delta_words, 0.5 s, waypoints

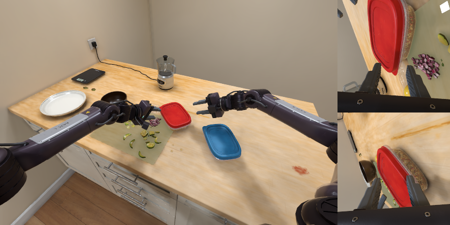R 147 489 585, -75 52 41, 39 85 -35, 42. L -66 495 551, 56 57 60, -56 80 -23, 42. Camera 595, 0 66 75, 100 0 0

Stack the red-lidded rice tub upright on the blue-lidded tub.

R left 19 down 15 away 53 tipaway 21 ccw 22 tipright 6 L right 11 down 22 away 8 tipaway 1 ccw 1 tipright 1
